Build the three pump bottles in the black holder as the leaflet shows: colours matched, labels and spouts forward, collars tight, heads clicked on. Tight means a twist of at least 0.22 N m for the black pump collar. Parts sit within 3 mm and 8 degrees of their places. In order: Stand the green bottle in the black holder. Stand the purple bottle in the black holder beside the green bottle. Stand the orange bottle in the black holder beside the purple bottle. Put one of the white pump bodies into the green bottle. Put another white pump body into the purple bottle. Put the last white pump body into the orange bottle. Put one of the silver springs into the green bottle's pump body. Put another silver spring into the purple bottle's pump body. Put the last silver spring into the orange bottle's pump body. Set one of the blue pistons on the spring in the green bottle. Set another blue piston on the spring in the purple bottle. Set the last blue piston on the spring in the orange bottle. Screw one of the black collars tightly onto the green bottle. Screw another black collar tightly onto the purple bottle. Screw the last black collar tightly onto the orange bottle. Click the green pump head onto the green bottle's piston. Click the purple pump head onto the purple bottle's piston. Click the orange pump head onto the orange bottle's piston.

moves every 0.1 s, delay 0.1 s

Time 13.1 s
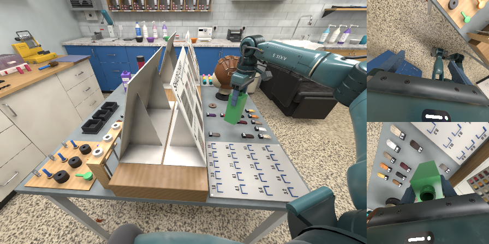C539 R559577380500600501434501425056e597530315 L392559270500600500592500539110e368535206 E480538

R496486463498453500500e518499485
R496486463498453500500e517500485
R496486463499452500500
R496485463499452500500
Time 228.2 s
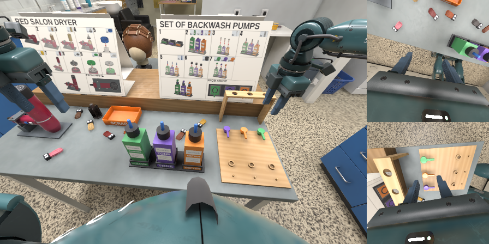C546 R575578341500600500517500401044e613513278 L420556313500600500600500497076e370529264 E505546

R516529507500450500500
R510534504499450500500
R505537502499450500500
R502539501500451500500e500517505
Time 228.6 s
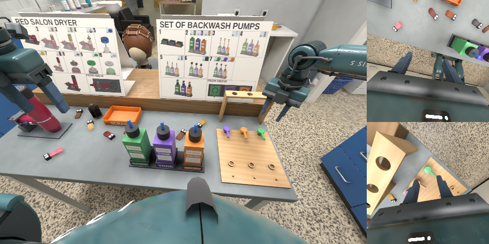C546 R581592344500600499579500438044e616522279 L420556313500600500600500496076e370529264 E505546

R501535500500459500500e498513506
R500526500500469500500
R499515500500481500500
hold
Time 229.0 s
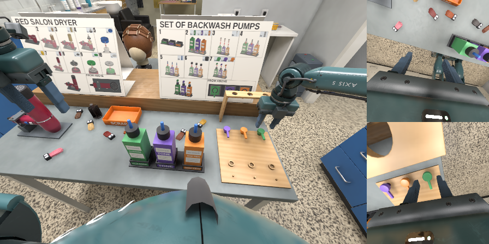C546 R582605344500600500599500488044e615528281 L420556313500600500600500497076e370529264 E505546

R500501500
hold
hold
R500507500
R499514500500501500500
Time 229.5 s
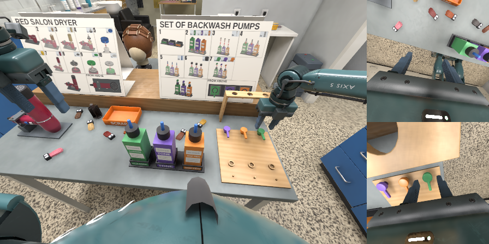C546 R582606344500600500600500491044e615529281 L420556313500600500600500497076e370529264 E505546

R499516500
R499513500
R500509500
R500505500
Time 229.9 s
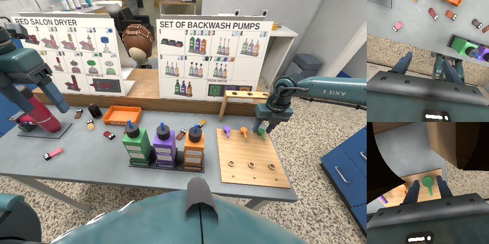C546 R581612344500600500600500490044e615531282 L420556313500600500600500497076e370529264 E505546

hold
hold
R500500500500500500466
hold
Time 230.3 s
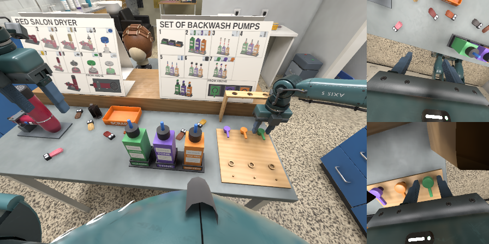C546 R581613344500600500600500490044e614532283 L420556313500600500600500497076e370529264 E505546

hold
hold
hold
hold
R500498500
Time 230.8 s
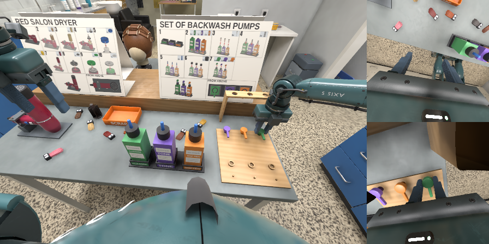C546 R581613344500600500600500490026e614532283 L420556313500600500600500497076e370529264 E505546

R500489500
R498478500
R489472498
R478471495
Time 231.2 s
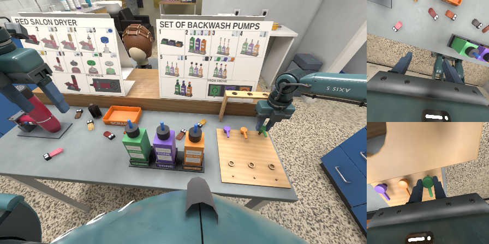C546 R581607344500600500600500490026e615530282 L420556313500600500600500497076e370529264 E505546

R467472492
R460473490e489483507
R456474489e485480509
R456474490
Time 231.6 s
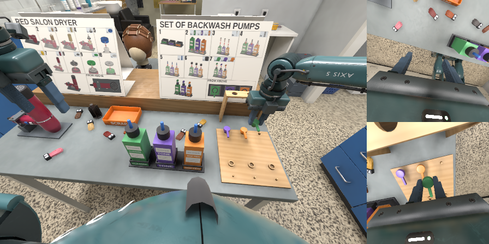C546 R566595341500600500600500490026e612524283 L420556313500600500600500497076e370529264 E505546

R455474490
R455474490
R456474490
R456474490501500500500
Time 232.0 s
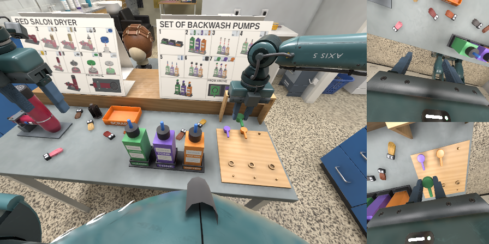C546 R547583336500600500600500491026e604517288 L420556313500600500600500497076e370529264 E505546

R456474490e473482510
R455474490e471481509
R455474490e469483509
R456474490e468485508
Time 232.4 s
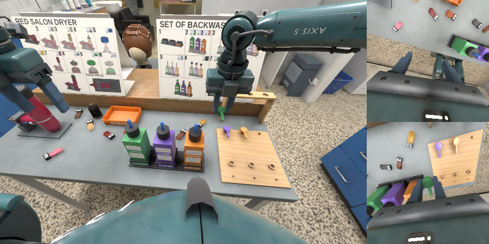C546 R528572332501600501600499491026e593509293 L420556313500600500600500497076e370529264 E505546

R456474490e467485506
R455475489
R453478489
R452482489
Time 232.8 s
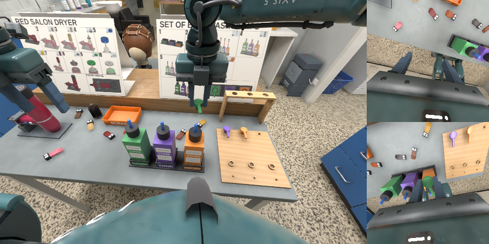C546 R508561327501600500600499491015e578503296 L420556313500600500600500497076e370529264 E505546

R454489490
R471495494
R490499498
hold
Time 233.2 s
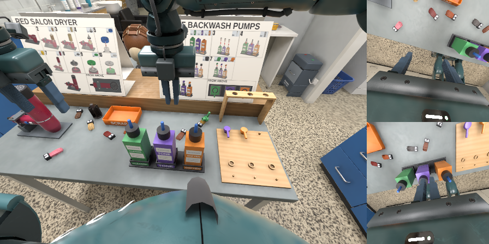C546 R493557324501600500600499491010e563501297 L420556313500600500600500497076e371529264 E505546

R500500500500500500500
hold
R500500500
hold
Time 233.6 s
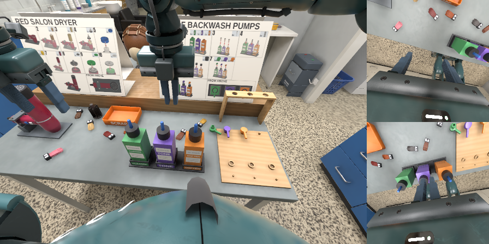C546 R493557323501600500600499491010e562501297 L420556313500600500600500497076e371529264 E505546

hold
R501502501500500500520
R507509505500501499500
R515517511501503497500
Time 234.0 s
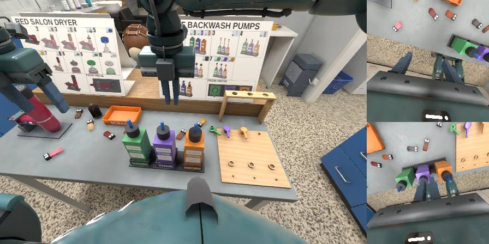C546 R493557324501600500600499491015e563501297 L420556313500600500600500497076e370529264 E505546

R522526517501504496500
R526533519501504496500
R529535521501505495500
R530535522501505495500
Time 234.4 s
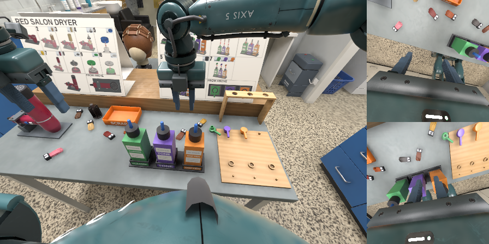C546 R502568330506600501599494486030e566505299 L420556313500600500600500497076e370529264 E505546

R529535522501505495500
R529535521501505495500e505514505
R529535521501505495500
R529535521501505495500
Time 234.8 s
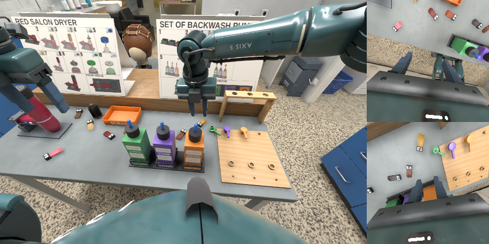C546 R516585340514599501596486477030e570512302 L420556313500600500600500497076e370529264 E505546

R528534521501505495500
R526531520500505495500
R520524515500504496500
R514517510501503497500
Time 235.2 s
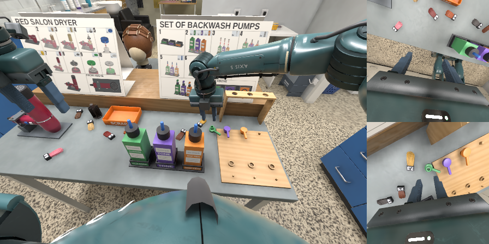C546 R527599349521598499593479470030e571520304 L420556313500600500600500497076e370529264 E505546

R507509505
hold
hold
hold
R500507500500501500500
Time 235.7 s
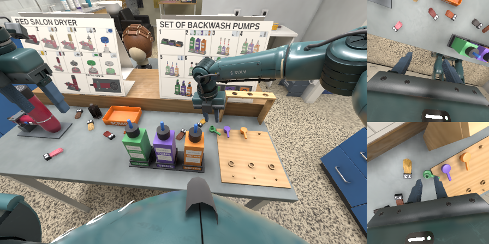C546 R530602351523597500592478468030e570523305 L420556313500600500600500497076e370529264 E505546

R501514499500502500500
R502517499499502500500
R502515499
R502513499500501500500
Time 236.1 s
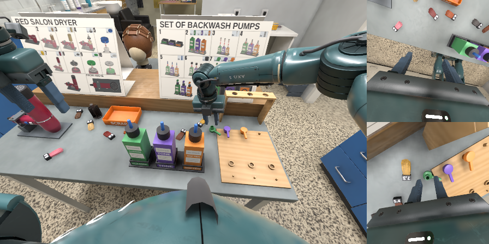C546 R530607351523597499591478466030e570526305 L420556313500600500600500497076e370529264 E505546

R502512499
R503511500
R503510500
R502507500
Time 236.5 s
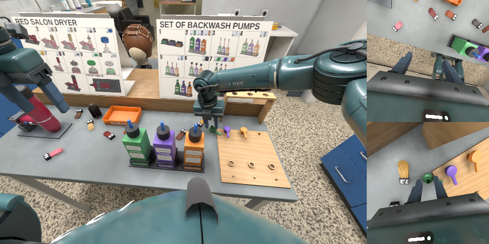C546 R531612350523597499591478465030e570529306 L420556313500600500600500497076e370529264 E505546

hold
hold
R499499500500500500470
hold
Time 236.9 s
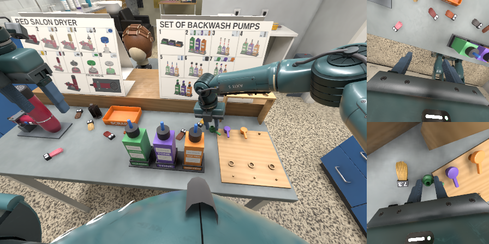C546 R532614350523597499591478465030e570530306 L420556313500600500600500497076e370529264 E505546

hold
R500500500
R500499500
R500491500
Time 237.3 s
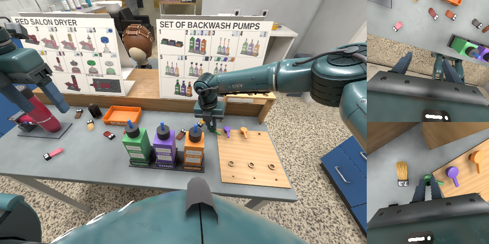C546 R532614350523597498591478465014e570530306 L420556313500600500600500497076e370529264 E505546

R500482500
R500477500
R501477500e501484497
R501479500
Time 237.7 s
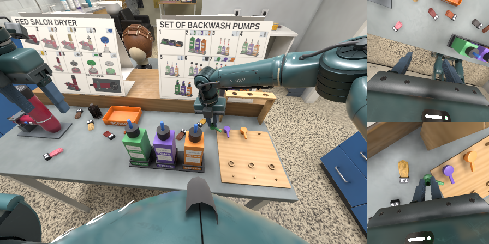C546 R532608350523597499591478465014e571527305 L420556313500600500600500497076e370529264 E505546

R500482500
R500489500
hold
hold
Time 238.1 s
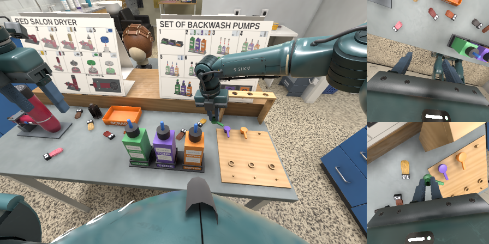C546 R532600350523597499591478465014e572521304 L420555313500600500600500497076e370529264 E505546

hold
R500489500 L500500500500500500468
R500476500
R500466500
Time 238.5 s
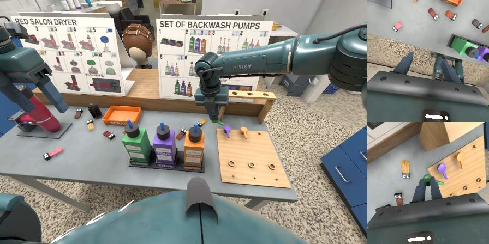C546 R532597350523597499591478465014e572521304 L420555313500600500600500497067e370529264 E505546

R500464500
R500460500
R500457500 L501500500500500499500
R500456500 L508498501501501495500
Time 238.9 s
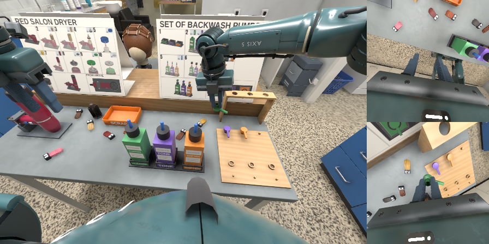C546 R532581350523597499591478465014e573513302 L420555313500600500600500497044e370529264 E505546

R500457500 L516496503502503491500
R500459500e495481493 L520495504502504489500
R499462500e493482493 L521495504502504488500
R499466501 L522495504503503487500
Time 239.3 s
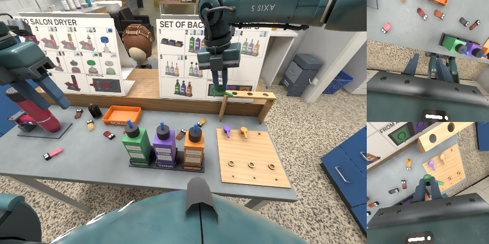C546 R532562350523597499591478465014e572506299 L427554314513599502599487492044e370529264 E505546

R499472500500501501500 L523494504503503487500
R496482496500502506500 L524493504503504486500
R493492492500502513500 L525493504503505485500
R491496490499502517500 L527492504503505484500
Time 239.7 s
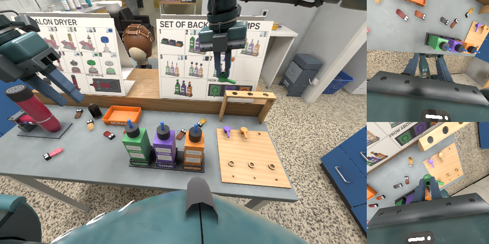C546 R530552349517599498592484464014e572501296 L437551316533594505594468486044e370529264 E505546

R490496490499502519500 L529491505504504484500
R488495489500503520500 L529491505504505483500
R487494488500503521500 L530491504504505482500
R487493487499503523500 L530490504504505482500
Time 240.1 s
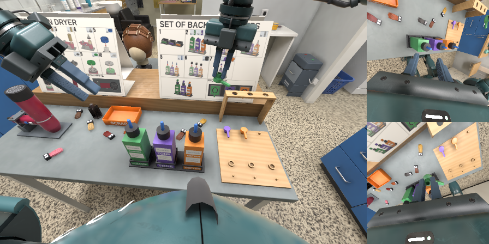C546 R526550345489599498591510461014e583503294 L449548318555583506582447477044e370530264 E505546

R486493487499503524500e532512490 L531490505504506482500
R486492487499503525500e532514488 L531490505504506481500
R485490486499503527500 L531490504503505481500
R485489485499503528500 L530489504504505481500e502500505
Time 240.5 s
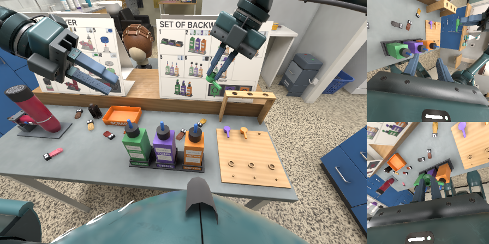C546 R520546339455589499581540457014e597508290 L462543320576565505563429468044e371531266 E505546

R485488485499503528500 L529489504504505482500
R485488485499504527500 L528489503504505483500
R487488486499504526500 L526490503503505483500
R489489488499503523500 L522491503503504485500
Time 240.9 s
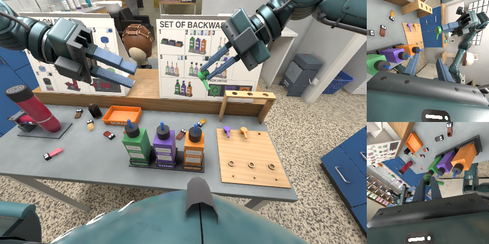C546 R514541333423564502556568452014e610519284 L475539321590543501540417460044e372532269 E505546

R491490490499502520500 L519493503503503488500e505511513
R492490490500502519500e513520490 L518493502503504489500e505523517
R492491490500502519500e512520490 L518493502502504489500e509532519
R492491490500502519500 L517493503502503488500e510536517
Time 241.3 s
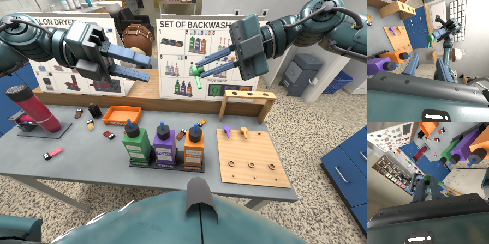C546 R510537328408538505531581451014e617529279 L483535322597525497521413455044e374537275 E505546

R492491490499502518500 L517493503502503488500e514537518
R493489490499502518500 L518492503502503488500e518540518
R494490491500502518500 L518492502502503488500e521539517
R495492492500502517500 L516494502502503489500e521536514
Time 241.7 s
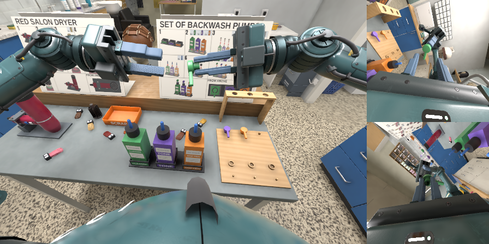C546 R507532324401513508507586449014e620538276 L491532323599508493504413452044e380553283 E505546

R497495495499501510500 L509496502502502493500e514523508
R499498498500501504500 L503498501
R499499499
R499500500500500500500
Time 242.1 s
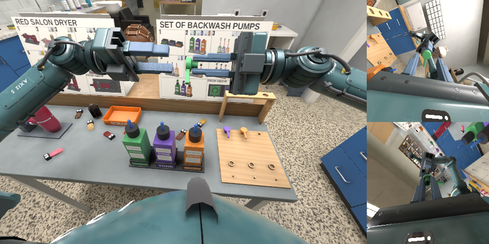C546 R506531322401500510495586449014e621546275 L494531324600500491495414450044e386563287 E505546

L501501499
R500500500 L505501498499501500500
L509502497498502499500e508508506
L512502498498502499500e510511507
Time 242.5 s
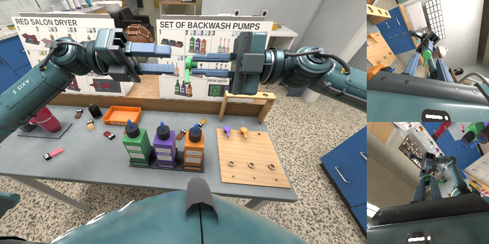C546 R506531323400500510495586449014e621546275 L496531323599500490495413451044e387563287 E505546

L512503498e511510507
L510502498499501500500e510508506
L508501498e508507505
L509499499e507505505
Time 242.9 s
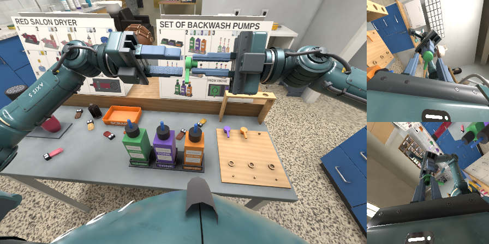C546 R506531322400500510495586449014e621546275 L500532322599499488493412453044e391567290 E505546

L510499499e508505505
L509499499e508505505
L507500499e507506504
L504500499
